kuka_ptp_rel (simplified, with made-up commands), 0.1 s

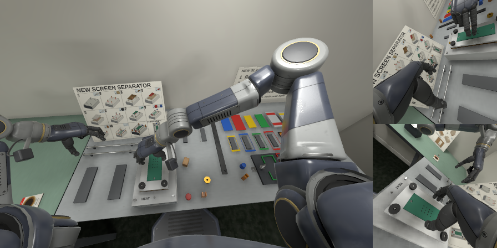R joints 10 106 -111 108 93 -28 6, 318 107 142, 3 1 -100, -1 100 1, 66, tips 15 6 124, 24 87 126, 7 87 126, -10 42 63, -22 40 56. L joints 85 55 -57 101 85 -99 -44, 393 360 172, 0 0 -100, -65 76 0, 86, tips 15 4 125, 23 -97 126, 7 -97 125, -10 -40 66, -22 -39 60. Torso joints 568. Base. Head -6 52. Camera 108 -6 623, 62 -6 -78, -10 -99 0

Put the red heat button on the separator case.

R: PTP_REL {A1 0.02, A2 0.12, A3 0.11, A4 0.02, A5 0.21, A6 -0.07, A7 -0.09}
R: GRIP(66.6)
R: SET_ring({ring_x 0.0, ring_y -0.2, ring_z 1.6})
L: GRIP(86.0)
